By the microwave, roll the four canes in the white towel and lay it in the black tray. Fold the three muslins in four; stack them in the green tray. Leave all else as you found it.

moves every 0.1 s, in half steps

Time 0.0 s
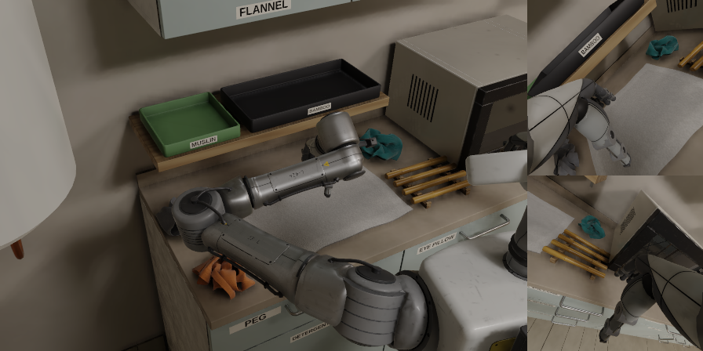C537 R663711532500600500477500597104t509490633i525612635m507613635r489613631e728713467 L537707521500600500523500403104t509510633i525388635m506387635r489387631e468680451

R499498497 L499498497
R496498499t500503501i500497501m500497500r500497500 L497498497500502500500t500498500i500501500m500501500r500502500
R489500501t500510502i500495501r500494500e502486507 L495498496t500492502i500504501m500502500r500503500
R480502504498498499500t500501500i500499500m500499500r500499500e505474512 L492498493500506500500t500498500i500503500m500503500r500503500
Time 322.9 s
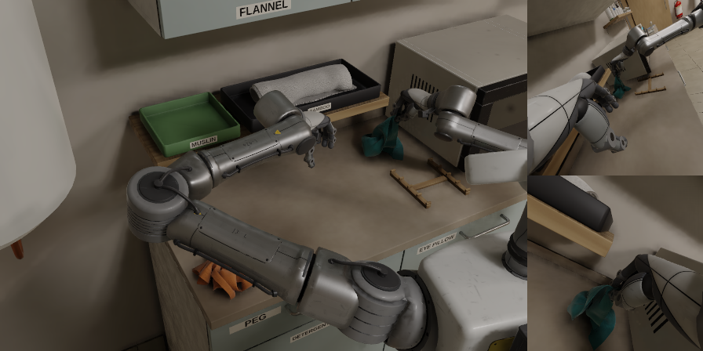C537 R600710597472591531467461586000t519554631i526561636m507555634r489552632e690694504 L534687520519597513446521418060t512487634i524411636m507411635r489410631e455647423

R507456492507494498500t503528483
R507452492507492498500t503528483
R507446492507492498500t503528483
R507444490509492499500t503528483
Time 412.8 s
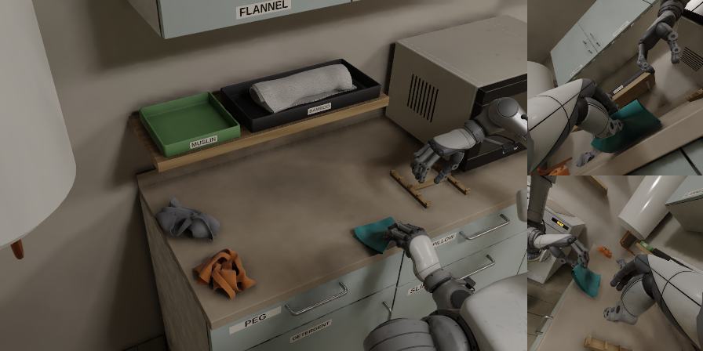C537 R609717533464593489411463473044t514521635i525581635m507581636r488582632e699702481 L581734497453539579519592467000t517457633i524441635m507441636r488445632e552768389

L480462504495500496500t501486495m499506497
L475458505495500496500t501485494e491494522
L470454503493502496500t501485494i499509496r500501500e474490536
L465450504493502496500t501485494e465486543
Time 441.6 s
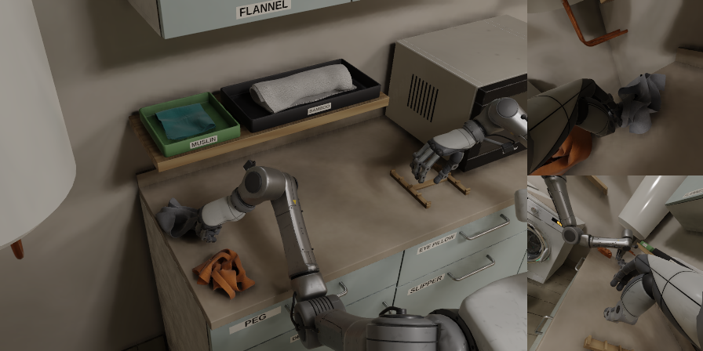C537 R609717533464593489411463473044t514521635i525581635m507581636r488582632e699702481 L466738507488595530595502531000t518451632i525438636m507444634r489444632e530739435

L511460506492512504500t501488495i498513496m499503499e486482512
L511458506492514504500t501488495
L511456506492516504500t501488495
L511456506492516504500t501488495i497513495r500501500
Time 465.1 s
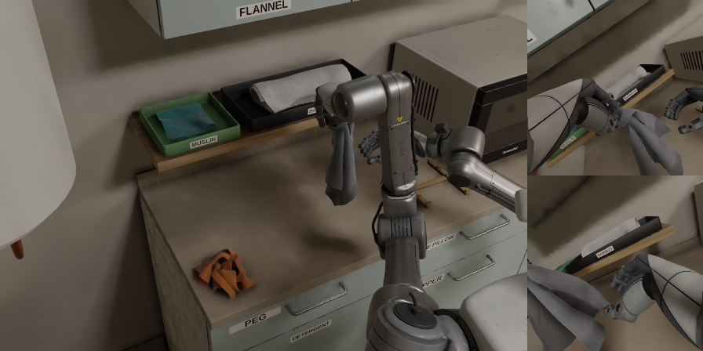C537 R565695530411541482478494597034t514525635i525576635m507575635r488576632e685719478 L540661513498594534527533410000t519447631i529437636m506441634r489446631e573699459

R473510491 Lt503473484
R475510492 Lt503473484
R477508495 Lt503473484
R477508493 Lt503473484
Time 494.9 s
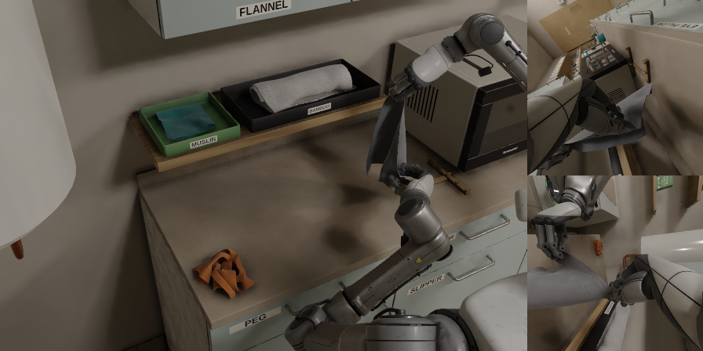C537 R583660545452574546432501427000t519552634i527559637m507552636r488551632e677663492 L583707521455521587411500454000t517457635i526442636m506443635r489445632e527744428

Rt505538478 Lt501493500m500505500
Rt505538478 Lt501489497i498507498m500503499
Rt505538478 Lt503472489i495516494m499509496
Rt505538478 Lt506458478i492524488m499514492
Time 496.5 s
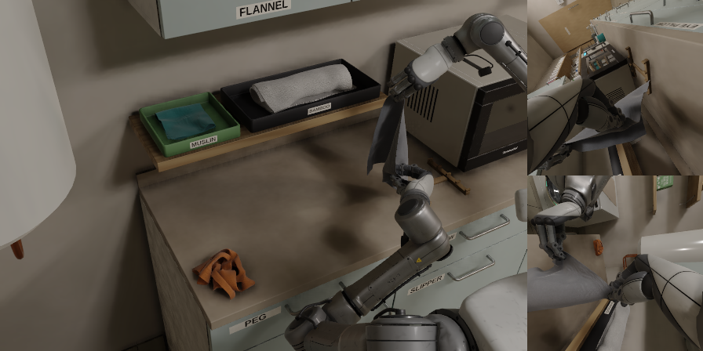C537 R583660545452574546432501427000t519552634i527559637m507552636r488551632e677663492 L583707521455521587411500454000t518453635i527446636m505446636r489448632e527744428

Rt505538478 Lt506459476
Rt505538478 Lt506459476
Rt505538478 Lt506458476
Rt505538478 Lt506459477
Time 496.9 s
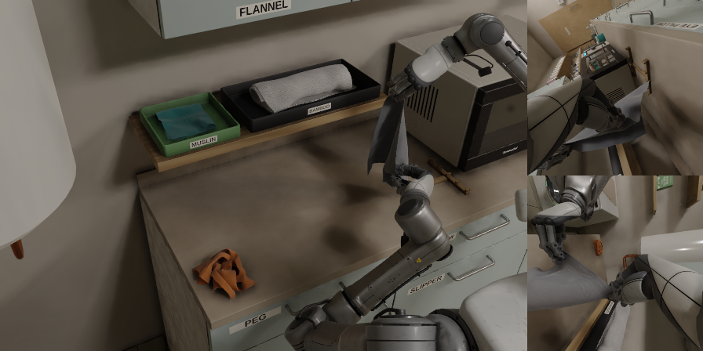C537 R583660545452574546432501427000t519552634i527559637m507552636r488551632e677663492 L583707521455521587411500454000t518453635i527446636m505446636r489448632e527744428

Rt505538478 Lt506459477
Rt505538478 Lt506459477
Rt505538478 Lt506459477
Rt505538478 Lt506459477
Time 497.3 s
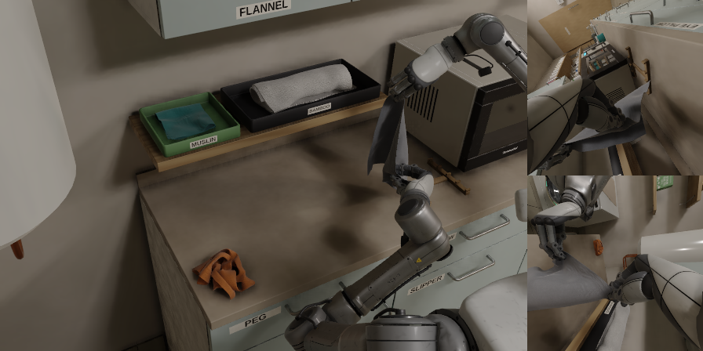C537 R583660545452574546432501427000t519552634i527559637m507552636r488551632e677663492 L583707521455521587411500454000t518453635i527446636m505446636r489448632e527744428

Rt505538478 Lt506459477
Rt505538478 Lt506459477
Rt505538478 Lt506459477
Rt505538478 Lt506459477
Rt505538478 Lt506459477
Rt505538478 Lt506459477
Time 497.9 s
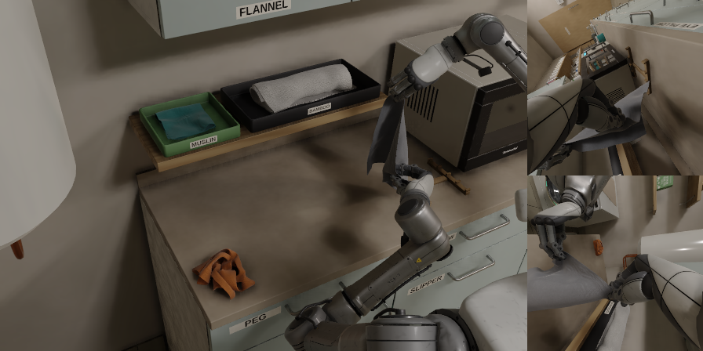C537 R583660545452574546432501427000t519552634i527559637m507552636r488551632e677663492 L583707521455521587411500454000t518453635i527446636m505446636r489448632e527744428

Rt505538478 Lt506459477
Rt505538478 Lt506459477
Rt505538478 Lt506459477
Rt505538478 Lt506459477
Rt505538478 Lt506459477
R497498497t505538478 L499496497t506459477
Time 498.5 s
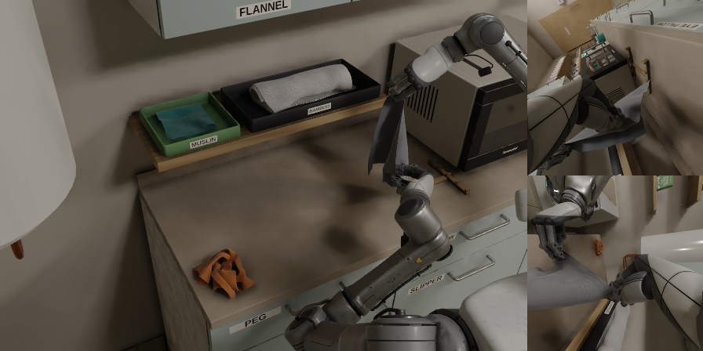C537 R583660545452574546432501427000t519552634i527559637m507552636r488551632e677663492 L583707521455521587411500454000t518453635i527446636m505446636r489448632e527744428

R494498500500502500500t505538478 L499492496499502497500t506459477
R491496503500504500500t505538478 L497488495497502497500t506459477
R486494506498506499500t505538478 L496486492494500494500t506459477
R481494507498506499500t505538478 L496482492492500493500t506459477
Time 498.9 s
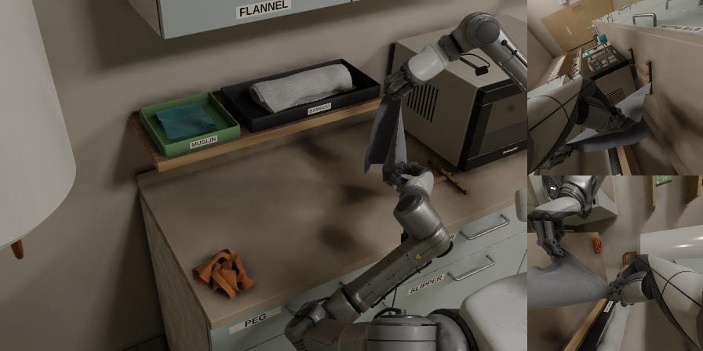C537 R580660547453575547429500429000t519552634i527559637m507552636r488551632e675663492 L583705520456525586411501455000t518453635i527446636m505446636r489448632e526743429

R479494508497508501500t505538478 L495478490490500491500t506459477
R476494509497508501500t505538478 L493476489490500491500t506459476
R476496509498508499500t505538478 L493474489490500491500t506459476
R475496507498508499500t505538478 L493474489490500491500t506459476
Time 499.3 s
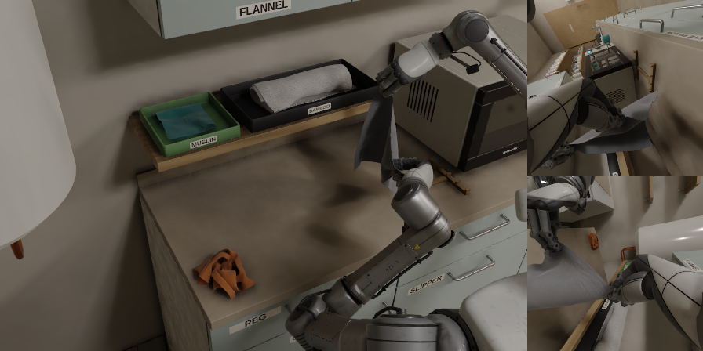C537 R576660549456576548425498433000t519552634i527559637m507552636r488551632e670661492 L581701519459534584411503455000t518453635i527446636m505446636r489448632e527741432

R477496505497508501500t505538478 L494476487488500490500t506459477
R478496503496508501500t505538478 L494476487488500490500t506459477
R479498502496508499500t505538478 L494476487490500491500t506459477
R477498499496508499500t505538478 L492476485490500491500t506459477
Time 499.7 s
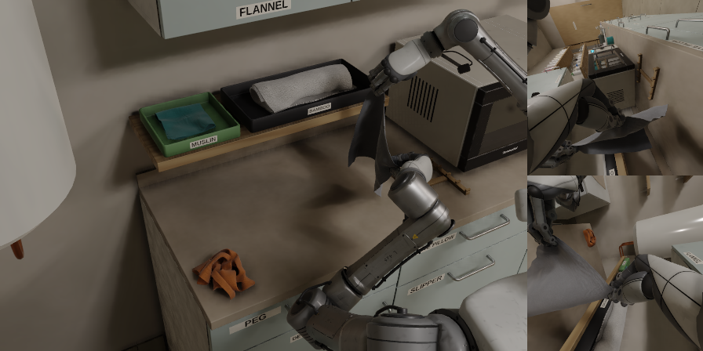C537 R571659551459578548422496438000t519552634i527559637m507551636r488551632e666660492 L580697517462543582411506455000t518452635i527446636m505446636r489448632e528738435

R475500498496506501500t505538478 L492476480488500490500t506459477
R473502498496506501500t505538478 L492474479487502489500t506459477
R473504498494508500500t505538478 L492474479487502489500t506459477
R474504496494508498500t505538478e475486498 L492474479488502490500t506459477
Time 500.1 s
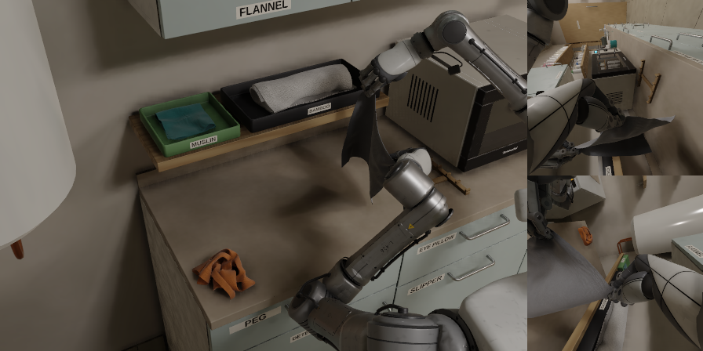C537 R566661551461580546419494442000t519552634i527559637m507551636r488551632e661659492 L579693512466553578411509455000t518453635i527446636m505446636r489448632e529735438

R475504494494506498500t505538478e473488498 L492474479488502490500t506459477e495478517
R477502493494506500500t505538478 L490476478487500489500t506459477e482472517
R478504491492506499500t505538478 L490476478487500489500t506459477e480470517
R478504489492506499500t505538478 L492476479487502489500t506459477e487476515
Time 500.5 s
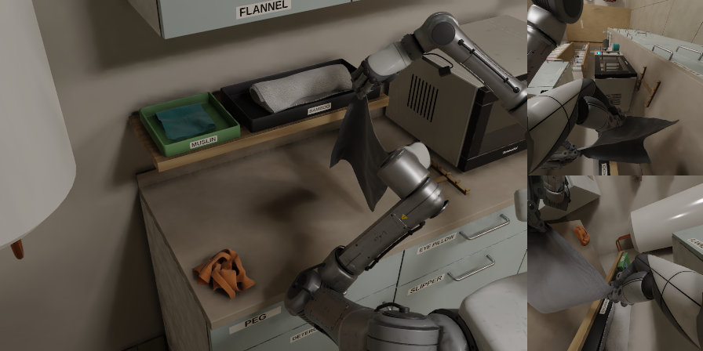C537 R561662550463582544417492445000t519552634i527559637m507551636r488551632e657657491 L577689509470561573412511455000t518452635i527446636m505446636r489448632e527729442

R479506487494506498500t505538478 L492476479487502489500t506459477
R481506486494506498500t505538478 L493478477487502489500t506459477
R481506486492506498500t505538478 L493478475487502487500t506459477
R481508486492504499500t505538478 L493476477489502488500t506459477
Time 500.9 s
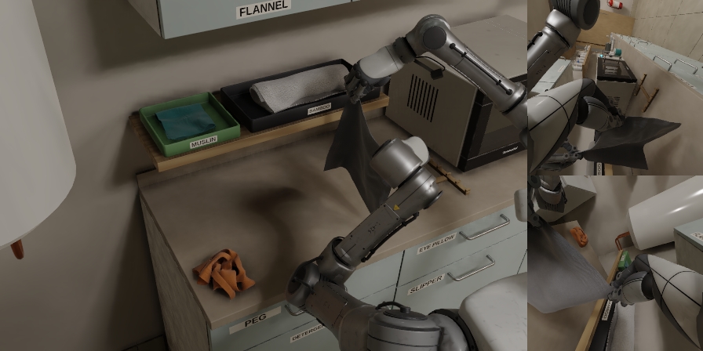C537 R557664547467585540414490450000t519552634i527559637m507551636r488551632e654657491 L576684503478571567412515455000t518452635i527446636m505446636r489448632e527726445

R482510484492504499500t505538478 L491478476488502490500t506459477e489480509
R484512484492504498500t505538478 L492480479488502490500t506459477e479476508
R482510484492504498500t505538478 L490480478488502490500t506459477e477476507
R482510484492504498500t505538478 L492480479488504490500t506459477e481480507
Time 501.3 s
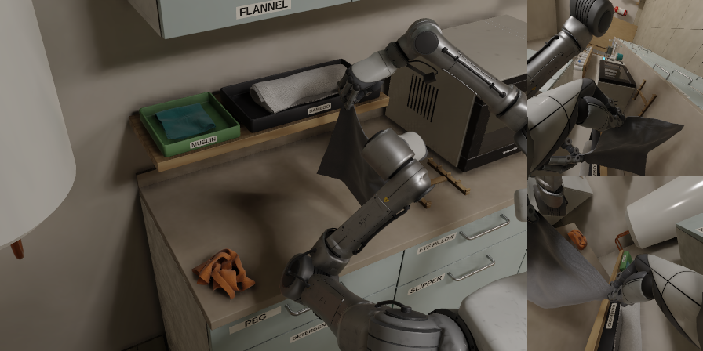C537 R553666545469588536413489453000t519552634i527559637m507551636r488551632e652658491 L574681499484577562412518455000t518452635i527446636m505446636r489448632e524721447

R486512485492502498500t505538478 L492484480488504490500t506459477e480482504
R487514487492502499500t505538478 L491484482488502490500t506459477e479482502
R487516487494502500500t505538478 L490486484488502492500t506459477e477484501
R486518485494502500500t505538478 L490486484488502492500t506459477e475482500
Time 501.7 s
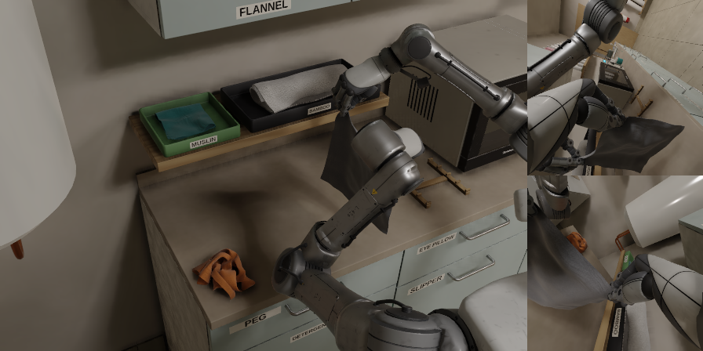C537 R550670542471590532412488455000t519552634i527559637m507551636r488551632e649659491 L572678495490583555413519455000t518452635i527446636m505446636r489448632e520717447

R487520483494500498500t505538478 L490488484488504490500t506459477e474488496
R486520485494500498500t505538478 L490486486490504491500t506459477e474488496
R488520486494500498500t505538478 L490488486492502493500t506459477e474486496
R493516489t505538478 L493490489494502494500t506459477e475488494
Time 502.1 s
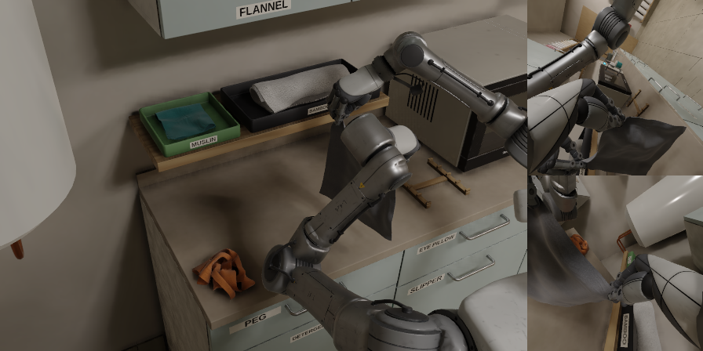C537 R547675539472592529412487455000t519552634i527559637m507551636r488551632e647661490 L570676493496587550413521456000t518452635i527446636m505446636r489448632e514714447

R499508491497500501500t505538478 L496494492495502496500t506459477e475490492
R500504494t505538478 Lt506459477e483496495
Rt505538478 Lt506459477
Rt505538478 Lt506459477
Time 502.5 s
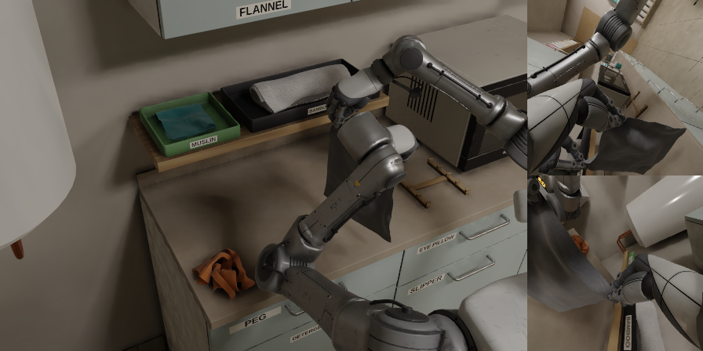C537 R546676539472592528412486455000t519552634i527559637m507551636r488551632e647662490 L570676492497588548413522456000t518452635i527446636m505446636r489448632e511712446

Rt505538478 Lt506459477
Rt505538478 Lt506459477
Rt505538478 Lt506459477
R503498497t505538478 Lt506459477
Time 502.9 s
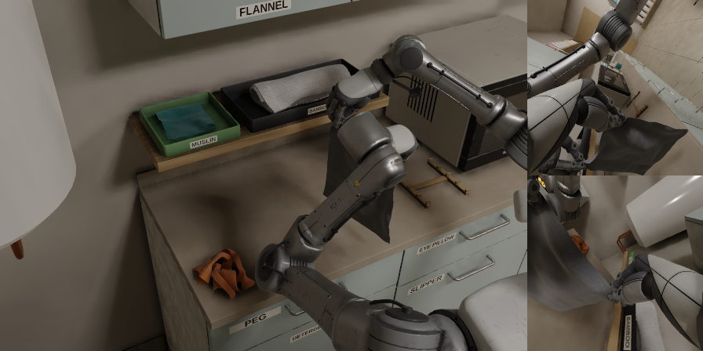C537 R546676539471592528412486455000t519552634i527559637m507551636r488551632e647662490 L570676492498588548413522456000t518452635i527446636m505446636r489448632e511712446

R505498497t505538478 L503496497t506459477
Rt505538478 Lt506459477
Rt505538478 Lt506459477
R503498497t505538478 Lt506459477
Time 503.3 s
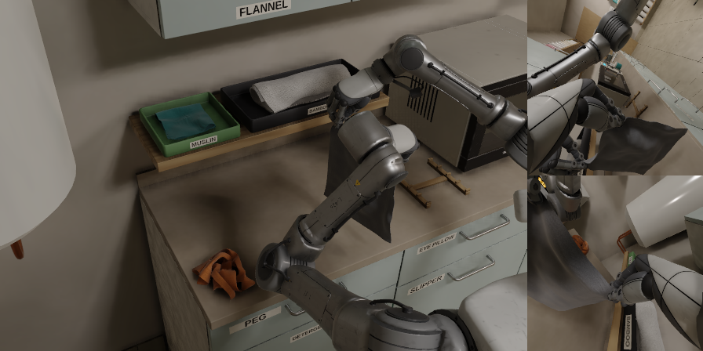C537 R547676539471592528412486455000t519552634i527559637m507551636r488551632e648662491 L570676492497588548413522456000t518452635i527446636m505446636r489448632e511712446

Rt505538478 Lt506459477
Rt505538478 Lt506459477
Rt505538478 Lt506459477
Rt505538478 Lt506459477
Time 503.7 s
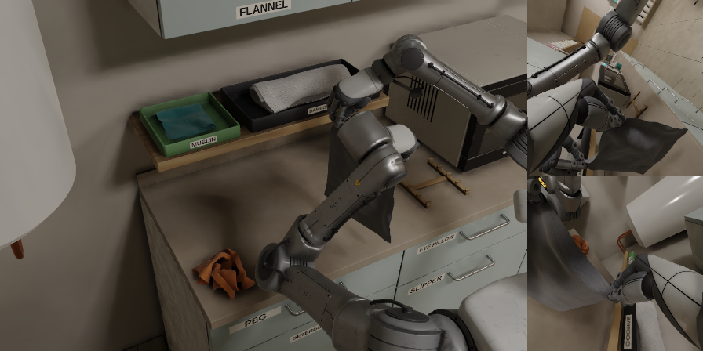C537 R547676539472592528412486455000t519552634i527559637m507551636r488551632e648662491 L570676492497588548413522456000t518452635i527446636m505446636r489448632e511712446

Rt505538478 Lt506459477
Rt505538478 Lt506459477
Rt505538478 Lt506459477
Rt505538478 L503500499t506459477
R503500497501500498500t505538478 L501504496499500497500t506459477e488500492
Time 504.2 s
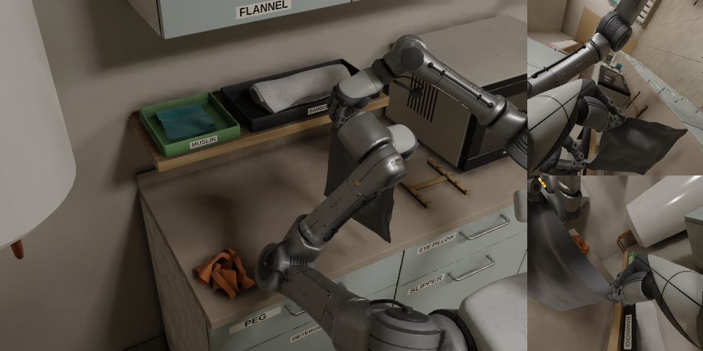C537 R547676539472592528412486455000t519552634i527559637m507551636r488551632e648662491 L570676492497588548413522456000t518452635i527446636m505446636r489448632e511712446

R505504497t505538478 L502508494t506459477e479502487
R506506496501500496500t505538478 L501514492496500499500t506459477e476504484
R506510496501500496500t505538478 L501518492496502499500t506459477e476508482
R508510496501500496500t505538478 L499520489497502497500t506459477e475510479
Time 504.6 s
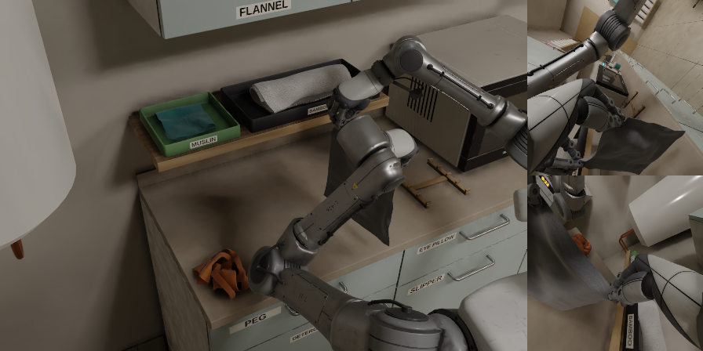C537 R547677539474592529411489455000t519552634i527559637m507551636r488551632e648663491 L570679491499589546413522456000t518452635i527446636m505446636r489448632e507712444

R507510498502500494500t505538478 L499522489495502496500t506459477e475510479
R507508498t505538478 L501522490t506459477e477508480
R506508496501500496500t505538478 L501518492496502499500t506459477e481506481
R508506496t505538478 L501512492t506459477e490508486
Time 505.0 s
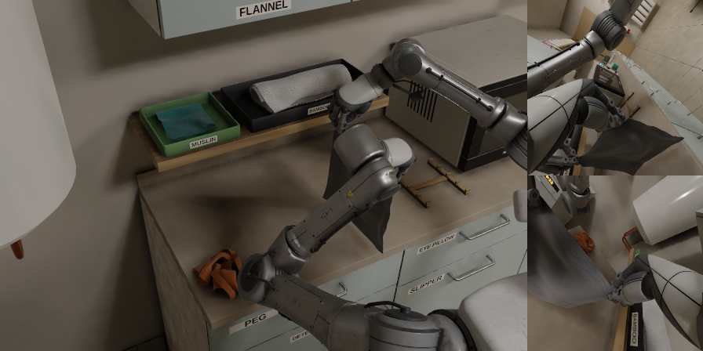C537 R548679539476592530411492455000t519552634i527559637m507551636r488551632e649663491 L570683489500590544413522456000t518452635i527446636m505446636r489448632e502714440

R505502497501500498500t505538478 L502506494499500497500t506459477e496508492
Rt505538478 L501502496t506459477
Rt505538478 L501500498498500499500t506459477
Rt505538478 Lt506459477
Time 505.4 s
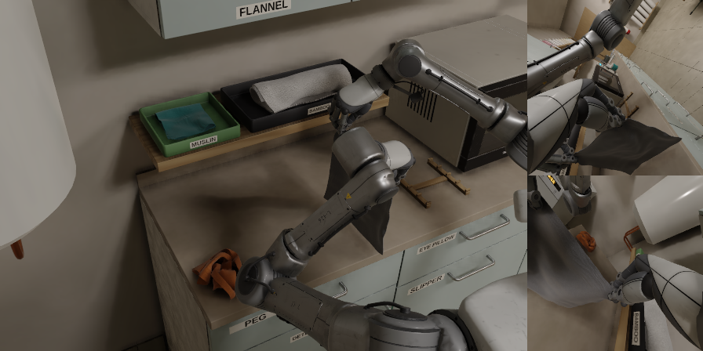C537 R549680539478593530411493455000t519552634i527559637m507551636r488551632e649663491 L570685489502590543413523456000t518452635i527446636m505446636r489448632e501715439

Rt505538478 Lt506459477
Rt505538478 Lt506459477
Rt505538478 Lt506459477
Rt505538478 L503498499t506459477
R503500497t505538478 Lt506459477
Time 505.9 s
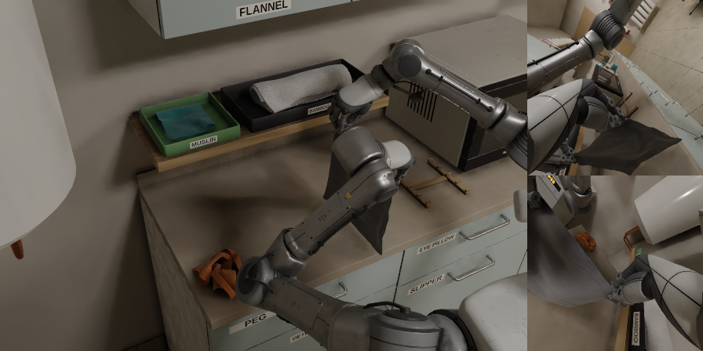C537 R549680539478593530411493455000t519552634i527559637m507551636r488551632e649663491 L570685489501591542413522456000t518452635i527446636m505446636r489448632e501714439

R506502496t505538478 L506502496t506459477
R510506495t505538478 L510504495498500499500t506459477
R513510494t505538478 L514508494t506459477
R514514494t505538478 L518512497496502501500t506459477
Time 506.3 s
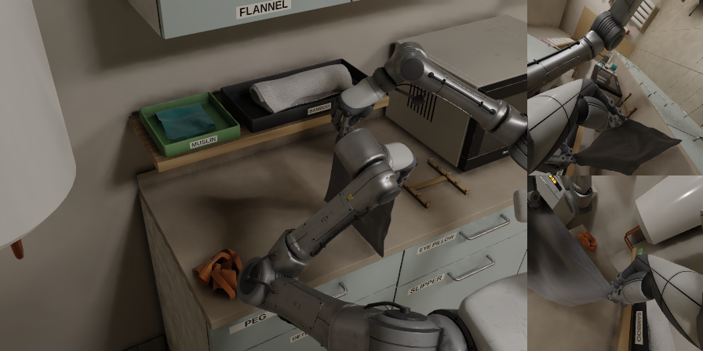C537 R551682538478593530411493455000t519552634i527559637m507551636r488551632e651665491 L572686488502591541413522455000t518452635i527446636m505446636r489448632e502715439

R516516495t505538478 L520514498496502501500t506459477
R519514500t505538478 L518512502496500501500t506459477
R520514504t505538478 L520512504496500501500t506459477
R519514506501500498500t505538478 L521512507t506459477
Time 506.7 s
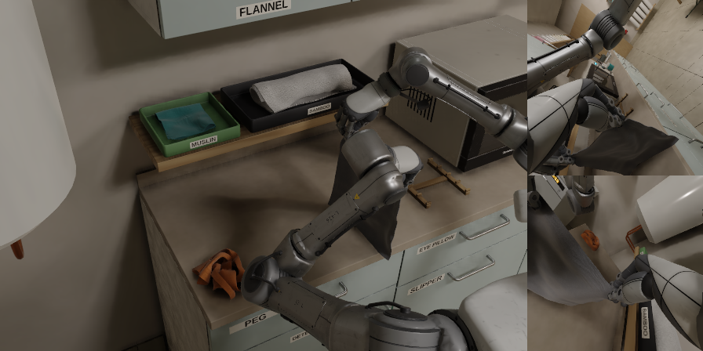C537 R554686539478593530411493455000t519552634i527559637m507551636r488551632e654668492 L575689489501592538413520455000t518452635i527446636m505446636r489448632e504716440

R521514507t505538478 L524514510497502501500t506459477
R525514508503500497500t505538478 L526514510497502501500t506459477
R528514511t505538478 L529512514497500501500t506459477
R530516512501500498500t505538478 L531514514497500501500t506459477
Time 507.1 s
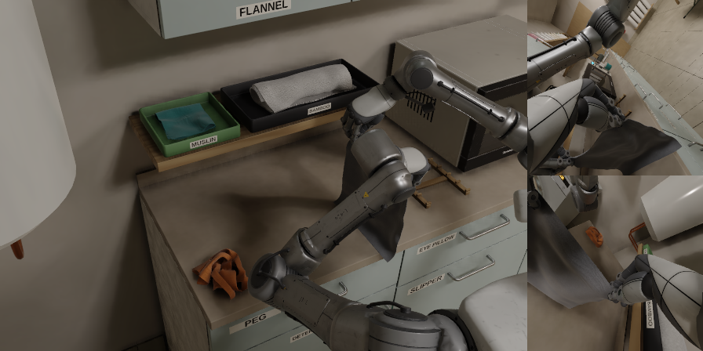C537 R559689541479592532411495455000t519552634i527559637m507551636r488551632e658670492 L581693492500593536412518455000t518452635i527446636m505446636r489448632e507716442

R530516512501500498500t505538478 L531516514t506459477
R528516511501500496500t505538478 L530516512498500499500t506459477e525512506
R526518510t505538478 L528516511496500499500t506459477e525512506
R526520510501500496500t505538478 L527518513t506459477e522510505
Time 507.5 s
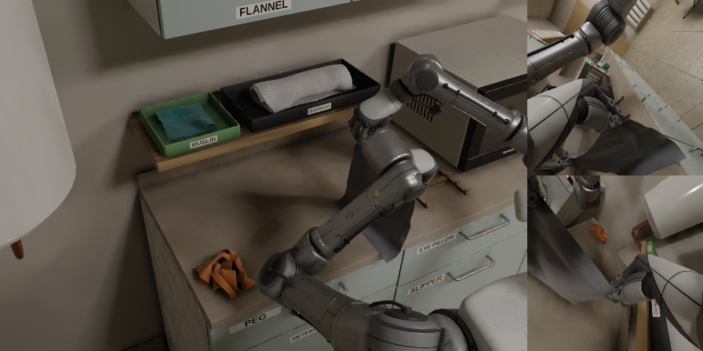C537 R565693544481593532411497455000t519552634i527559637m507551636r488551632e661672492 L587697495501594534412517455000t518452635i527446636m505446636r489448632e512718444

R527520513t505538478 L527520513497502501500t506459477e522510505
R525518512t505538478 L527520513497502501500t506459477e522510505
R526520510501500498500t505538478 L529520514t506459477
R526522510501500496500t505538478 L530520512498500499500t506459477
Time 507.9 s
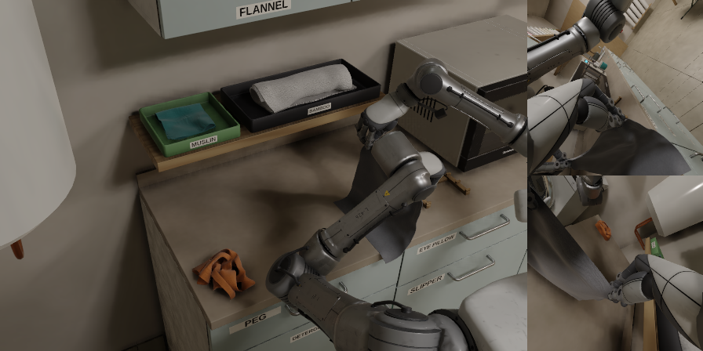C537 R570698548482593533411499455000t519552634i527559637m507551636r488551632e664674492 L592701499500595532412515455000t518452635i527446636m505446636r489448632e517719445

R526520510t505538478 L526520510t506459477
R524520510503500499500t505538478 L524520510498500499500t506459477
R522520509503500499500t505538478e508506501 L522522511t506459477
R520524509501500496500t505538478e504504499 L524524512t506459477
